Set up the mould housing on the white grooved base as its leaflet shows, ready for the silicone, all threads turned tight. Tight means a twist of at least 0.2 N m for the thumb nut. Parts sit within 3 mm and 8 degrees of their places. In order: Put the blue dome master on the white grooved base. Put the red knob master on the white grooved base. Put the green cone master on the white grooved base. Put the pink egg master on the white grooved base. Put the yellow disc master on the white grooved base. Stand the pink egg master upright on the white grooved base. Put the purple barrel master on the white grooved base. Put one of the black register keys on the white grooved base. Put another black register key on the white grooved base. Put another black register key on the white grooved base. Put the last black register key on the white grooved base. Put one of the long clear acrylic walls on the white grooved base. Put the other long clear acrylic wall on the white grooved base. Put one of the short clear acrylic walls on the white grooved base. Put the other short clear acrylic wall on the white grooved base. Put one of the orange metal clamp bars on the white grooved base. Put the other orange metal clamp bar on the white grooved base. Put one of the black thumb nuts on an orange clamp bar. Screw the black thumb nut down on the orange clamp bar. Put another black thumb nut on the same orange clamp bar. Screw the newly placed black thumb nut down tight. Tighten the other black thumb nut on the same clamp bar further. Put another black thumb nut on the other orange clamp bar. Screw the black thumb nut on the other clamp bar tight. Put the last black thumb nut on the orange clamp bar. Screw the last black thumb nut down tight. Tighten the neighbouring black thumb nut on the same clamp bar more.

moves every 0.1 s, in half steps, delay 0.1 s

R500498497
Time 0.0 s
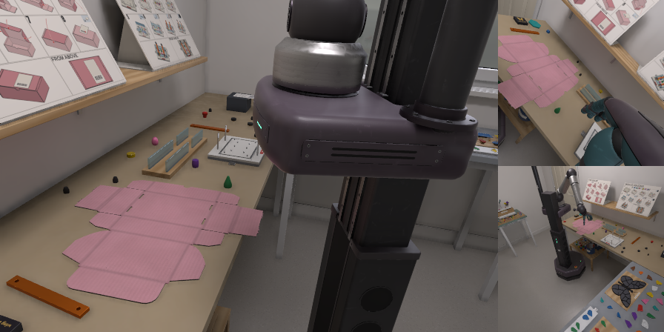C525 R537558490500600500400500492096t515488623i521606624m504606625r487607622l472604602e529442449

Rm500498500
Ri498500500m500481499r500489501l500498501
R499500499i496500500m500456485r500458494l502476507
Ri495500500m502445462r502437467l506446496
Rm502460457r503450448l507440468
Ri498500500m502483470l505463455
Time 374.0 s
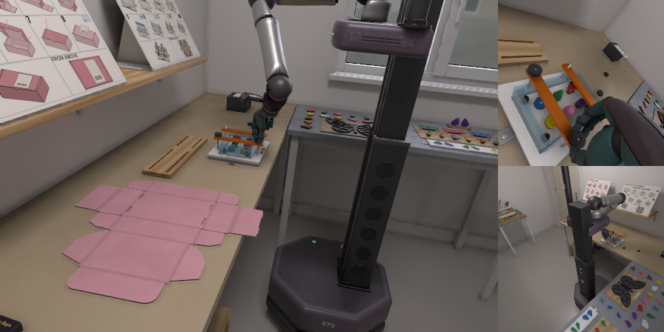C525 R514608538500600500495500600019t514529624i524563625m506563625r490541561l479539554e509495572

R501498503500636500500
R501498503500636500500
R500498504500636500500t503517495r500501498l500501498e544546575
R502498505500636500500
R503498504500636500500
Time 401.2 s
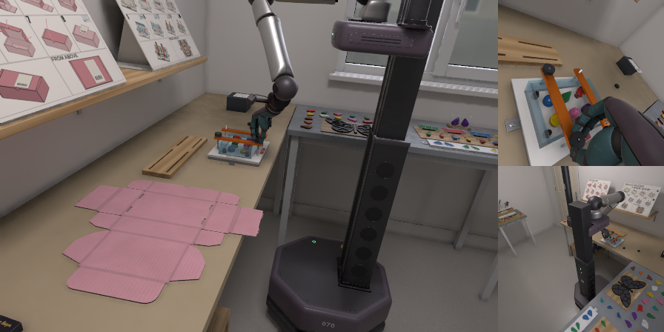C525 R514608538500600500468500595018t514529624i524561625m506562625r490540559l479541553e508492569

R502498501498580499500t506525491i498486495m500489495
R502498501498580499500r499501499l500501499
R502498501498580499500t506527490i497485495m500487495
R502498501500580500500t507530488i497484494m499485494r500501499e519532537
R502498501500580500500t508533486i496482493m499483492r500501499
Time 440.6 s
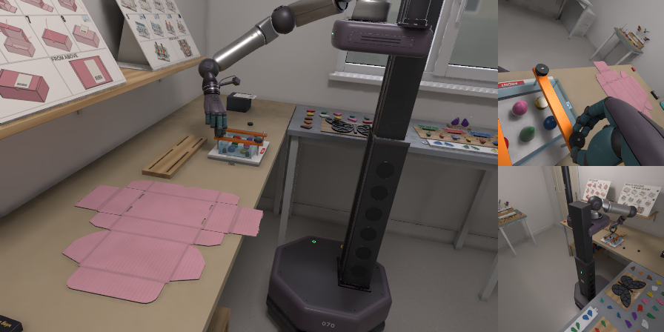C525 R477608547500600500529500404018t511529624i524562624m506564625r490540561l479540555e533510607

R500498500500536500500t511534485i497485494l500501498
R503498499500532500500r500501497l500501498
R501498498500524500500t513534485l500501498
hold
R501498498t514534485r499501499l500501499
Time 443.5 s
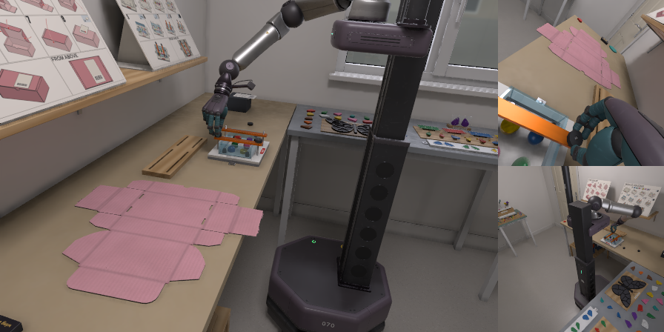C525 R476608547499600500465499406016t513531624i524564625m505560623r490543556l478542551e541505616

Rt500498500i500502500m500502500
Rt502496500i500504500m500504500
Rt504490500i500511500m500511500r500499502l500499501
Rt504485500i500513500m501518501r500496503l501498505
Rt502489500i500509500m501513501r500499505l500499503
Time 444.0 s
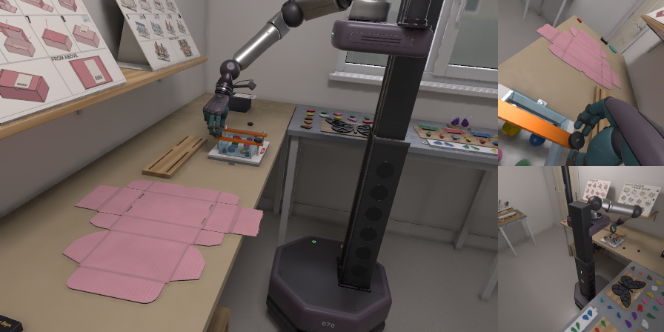C525 R477608546500600499465499406039t514519624i524575625m505572624r490541558l478541553e541504616

Rt501496500i500503500m501506501r500499503l501498505
Rr500501505
Rl501499504
Rr500501503l500500502
Rr500500502l500500502
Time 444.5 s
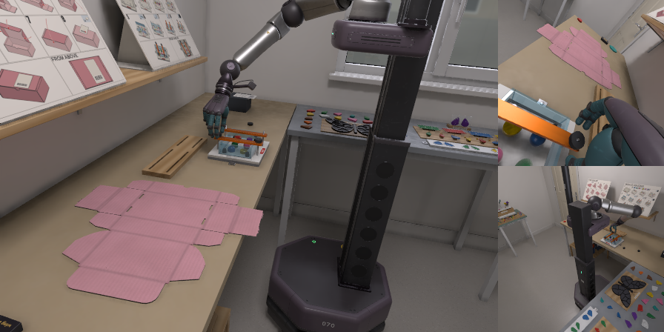C525 R477608547500600500465500406048t515515624i524578625m506578625r490541564l479539559e541504616

R502488501500498500500l500500501
R502472501502494501500r500499501
R503458506500486500500r500499501
R508454515500474500500
R514462530500464500500
R516472542500456500500
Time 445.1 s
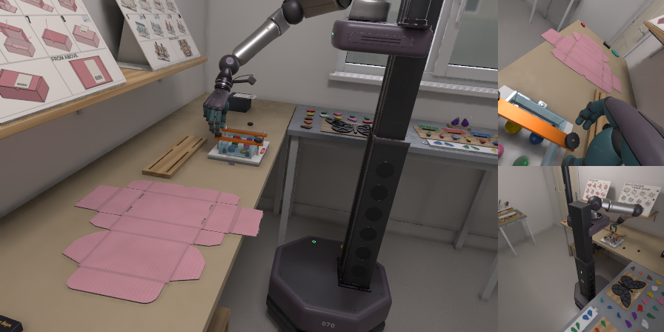C525 R477603548500600500471500404048t515515624i524578625m506578625r490540566l479539560e541502618

R519484553500452500500
R520494556500450500500
R522498557500450500500
R522502557500450500500
R522504557500448500500
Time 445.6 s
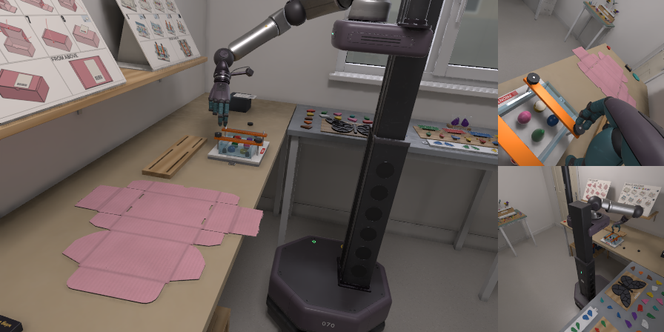C525 R481599559499600500508500400048t515515624i524578625m506578625r490540566l479539560e544503619

R522506557501448498500
R522508557501448498500
R522506557501450498500
R521506559500450500500
R522506557500450500500
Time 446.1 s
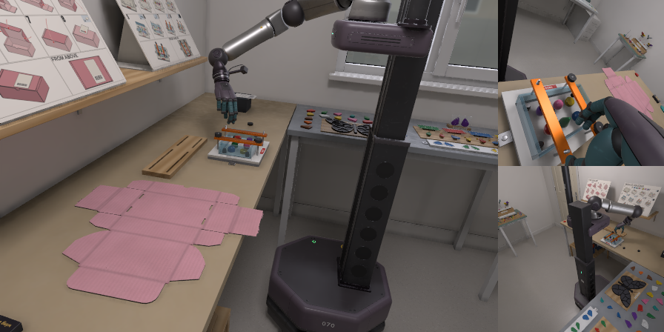C525 R485601570500600500540500409048t515515624i524578625m506578625r490540566l479539560e542504617

R522506557500450500500
R522506557502450501500
R520506556502450501500
R520506556503448499500
R522506557501448498500
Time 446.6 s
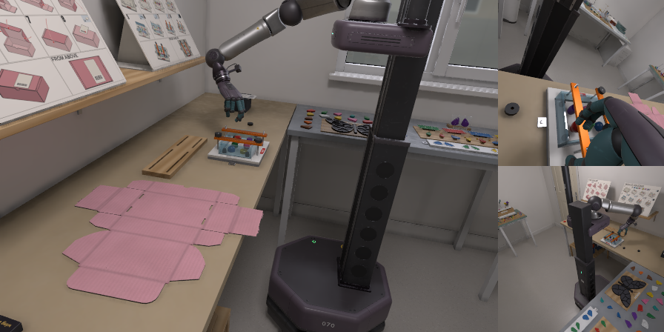C525 R489602583499600500573500432048t515515624i524578625m506578625r490540566l479539560e539503615

R522506557501450498500
R522506557500450500500
R522506557500450500500
R522506557500448500500
R522506557502448501500
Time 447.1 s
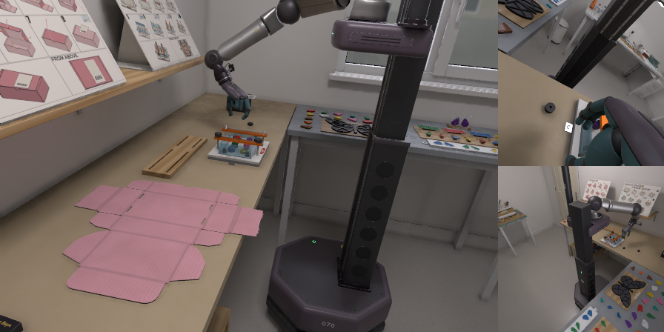C525 R493604594500600499591500459048t515515624i524578625m506578625r490540566l479539560e537501614

R522506557502450501500
R522506557502450501500
R522506557500450500500
R522506557501448498500
R520506556501450498500
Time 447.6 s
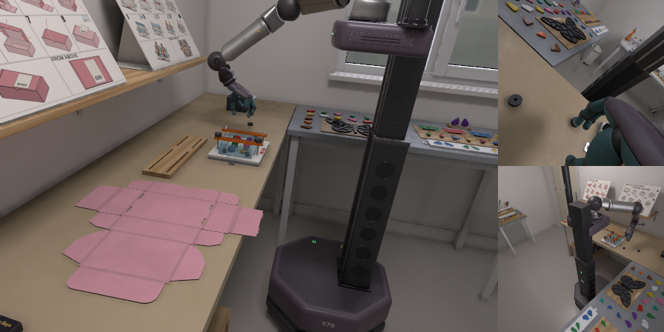C525 R497605606499600500600501495048t515515624i524578625m506578625r490540566l479539560e537499615

R520506556502450501500
R522506557502450501500
R522506557500448500500
R522506557500450500500
R522506557500450500500
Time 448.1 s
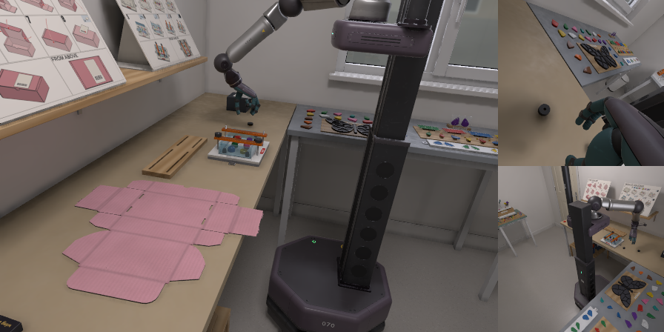C525 R501607618500600500595500531048t515515624i524578625m506578625r490540566l479539560e539495617

R523508555500450500500
R522508557502448501500
R521512554502450501500
R520516552502452501500
R518520543500456500500e520498513
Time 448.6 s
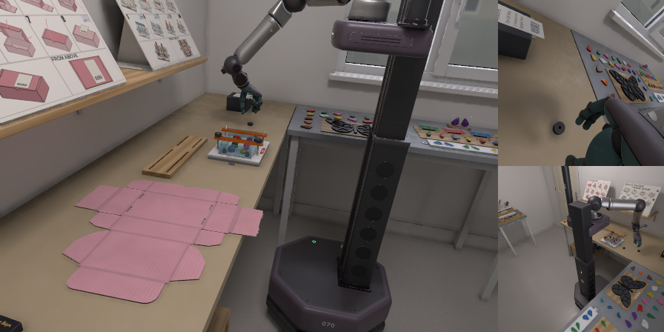C525 R506609630500600500577500564048t515515624i524578625m506578625r490540566l479539560e542490621

R515524535500460500500
R511526526500468500500
R508526515502476501500
R505520507502484501500
hold
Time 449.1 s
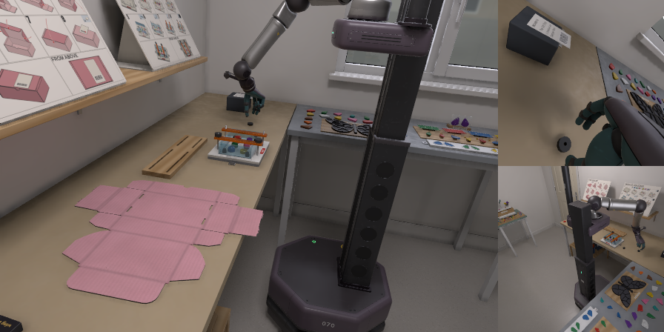C525 R508614638500600500557500582048t515515624i524578625m506578625r490540566l479539560e545491623

hold
R500500500500500500500
hold
hold
R501498498
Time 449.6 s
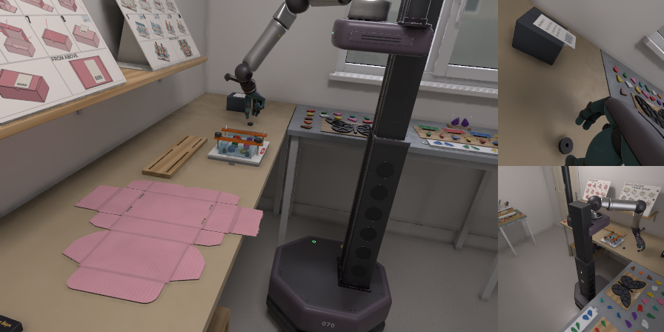C525 R508616638500600500554500584048t515515624i524578625m506578625r490540566l479539560e545492623

Re474482486
Re450468471
R501498498e428454452
Re424458443
Re426462438
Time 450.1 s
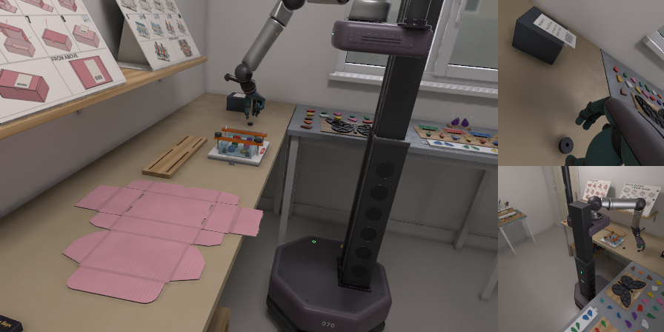C525 R508616638500600500554500584048t515515624i524578625m506578625r490540566l479539560e536486616

Re428472432
Re433478430
Re437486428
Re452490441
hold
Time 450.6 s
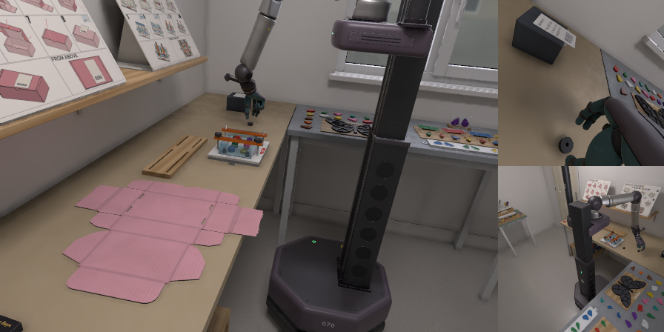C525 R508616638500600500554500584048t515515624i524578625m506578625r490540566l479539560e522481602

hold
hold
hold
R503512499t500503500i500497500m500496500
R501526498t500505500i500495500m500495500
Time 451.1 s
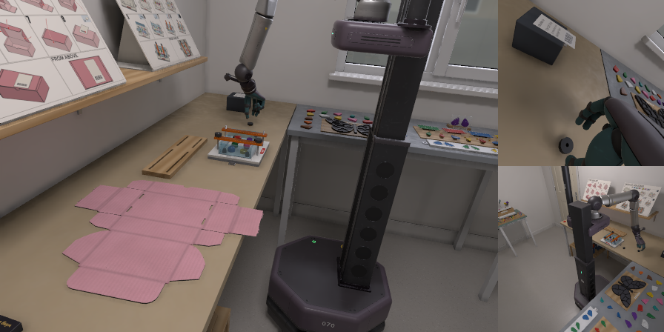C525 R508616638500600500554500584047t515515624i524577625m506578625r490540566l479539560e521481601

R501540498i500495500m500495500
R501544498t500504500i500495500m500495500
R503538499i500495500m500495500
R503530499t500503500i500495500m500495500
R503518499t500503500i500495500m500495500
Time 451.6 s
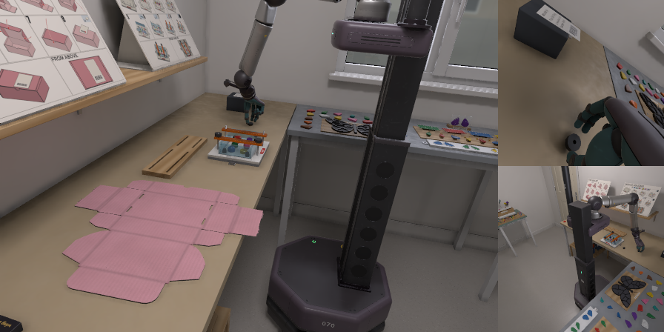C525 R508623638500600500554500584034t515521624i524570625m506570625r490540566l479539560e521488601

R501512498t500503500i500495500m500495500
Rt500503500i500495500m500495500
Rt500503500i500495500m500495500
Rt500504500i500495500m500495500
Rt500499500i500495500m500495500
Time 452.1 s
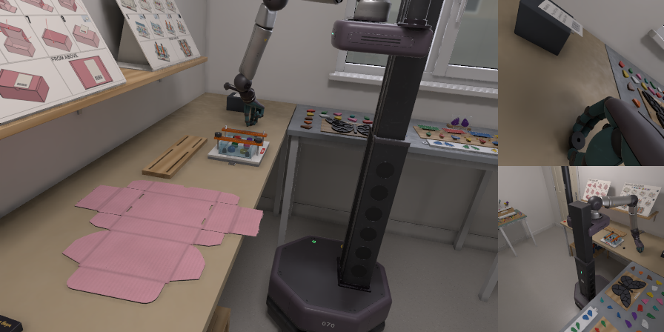C525 R508626638500600500554500584023t515525624i524563625m506563625r490540566l479539560e522491600

Rt500504499i499498499m500498499
Rt501513497i499495498m500496497r500500498l500500498
R502490496t502522494i499493497m500493496r500500497l501500497
R500472496500498500500t502522494i499491497m500492496r500500497
R494452481500494500500i498490496m500490496r500500497l501501497
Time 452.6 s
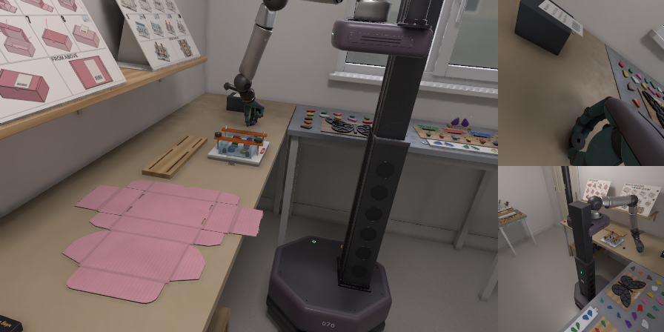C525 R508625638500600500554500584019t515527624i524561625m506561625r490540564l479539558e521489600

R485438456500490500500i498489496r500500497e475434471
R474436425500488500500r500500497l500500498
R463440399500486500500i498490497r500500497l500500498
R456448383500484500500
R453452375500482500500r500501497l500501498
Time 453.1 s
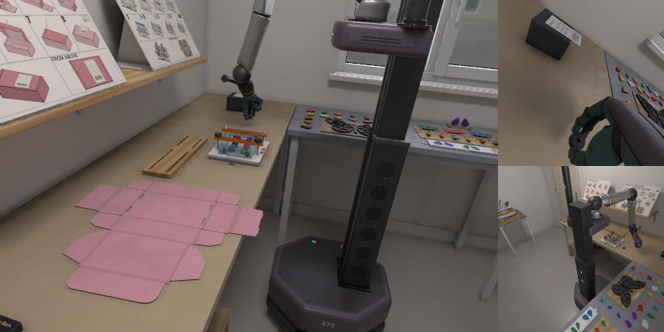C525 R504614628500600500549500587019t515527624i524560625m506561625r490540560l479540554e517478594

R452454373500482500500e466456419
R453456371500482500500
R453456371500482500500r499501499l500501498
R453456371500482500500
R455458376500482500500
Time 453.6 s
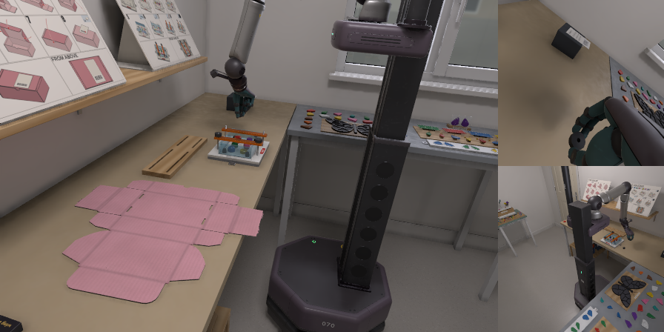C525 R493604599500600500536500593019t515527624i524560625m506561625r490541557l478541551e509467575

R456462379498482499500t503521494r500502499
R459474390498484499500
R465492404500486500500
R474512430500490500500
R486526458500492500500
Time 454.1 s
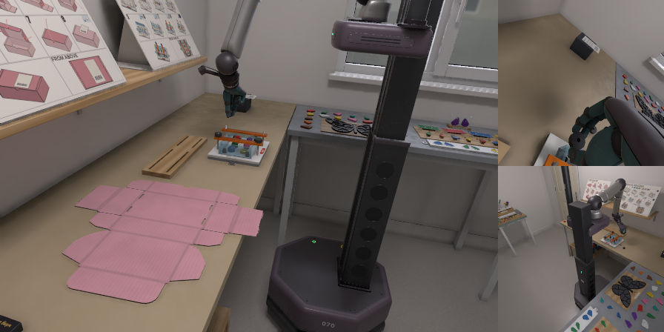C525 R485598577500600500525500597019t516527624i524561625m506561625r490543556l478542551e507464565

R495526484
R500518496
hold
hold
hold
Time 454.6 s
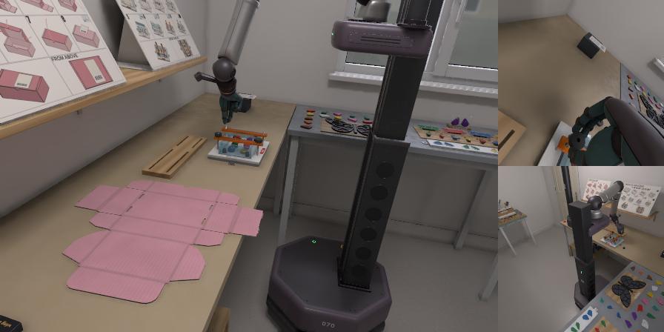C525 R482603572500600500522500598019t516527624i524561625m506561625r490543556l478542551e506469561

hold
hold
R503498504
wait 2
R504504502
R502510501
R502514501
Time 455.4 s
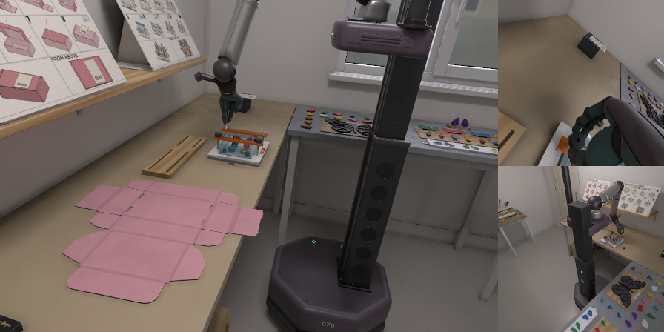C525 R483603572500600500522500598019t516527624i524561625m506561625r490543556l478542551e506469561

R502512501
R503510504
hold
R500502504
R497500501
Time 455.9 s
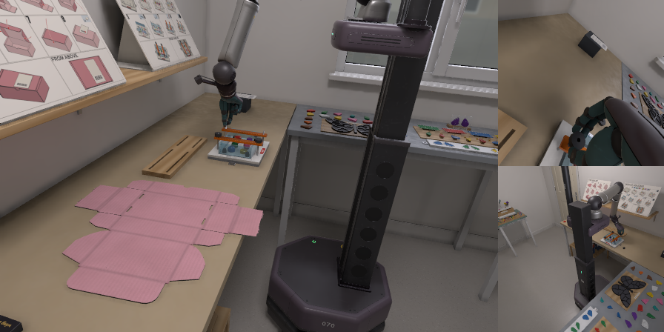C525 R483605572500600500522500598019t516527624i524561625m506561625r490543556l478542551e506471561

R499502497
R503502495
R509502496
R512502499e498500490
R508500506
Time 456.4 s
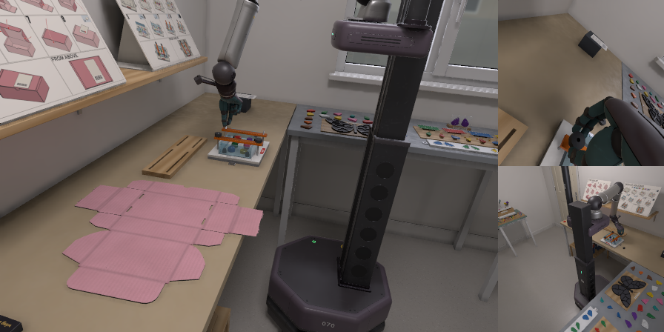C525 R483606571500600500522500598019t516527624i524561625m506561625r490543556l478542551e506472561

R502498510
R498498508
R498500504m499492497
hold
R502502501
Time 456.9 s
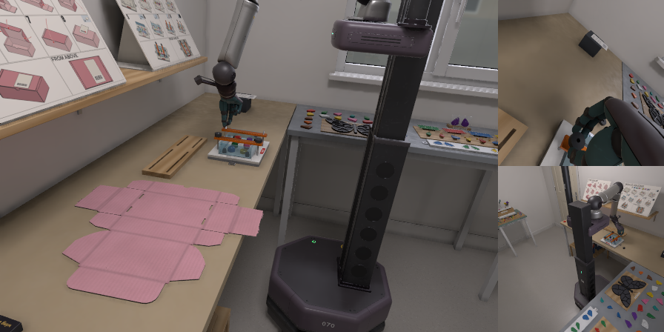C525 R482606572500600500522500598019t516527624i524560625m506560625r490543556l478542551e506472560

R504502502
hold
R504500502
hold
hold
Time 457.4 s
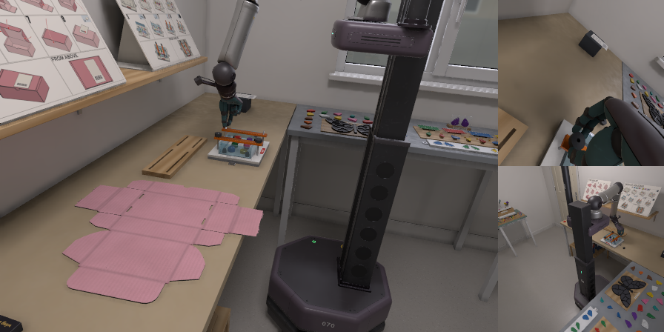C525 R482606572500600500522500598019t516527624i524560625m506560625r490543556l478542551e506472560

R504504502
R504508502
R504510502
R504510502
hold
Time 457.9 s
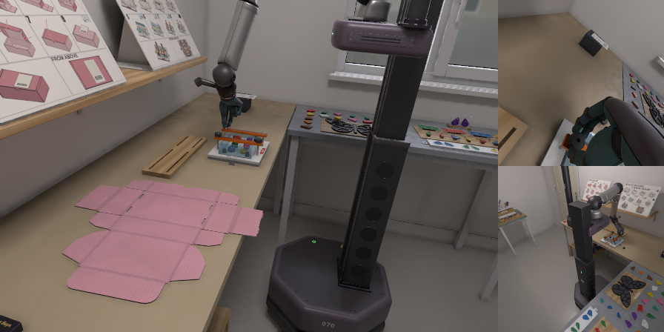C525 R483607572500600500522500598019t516527624i524560625m506560625r490543556l478542551e505473560

hold
hold
R501498503500512500500
R499498502500526500500t501520494m500494498
R499498502500552500500
R500498500499574502500
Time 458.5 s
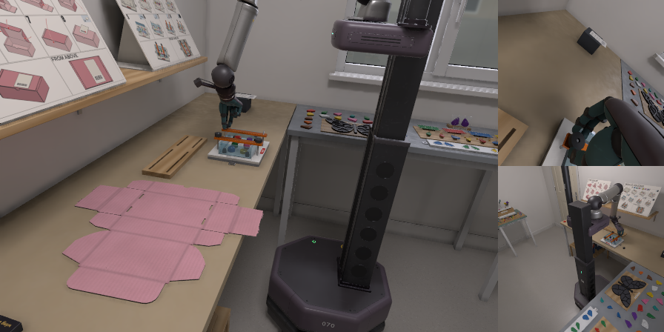C525 R482608572500600500527500596018t515527624i524560625m506560625r490543556l478542551e505474560

R500500500499592502500t503519494i498491497m500493497
R500498500499600502500
R501498503498602499500
R501498503498600499500t505518495m500492496
R502498501498586499500
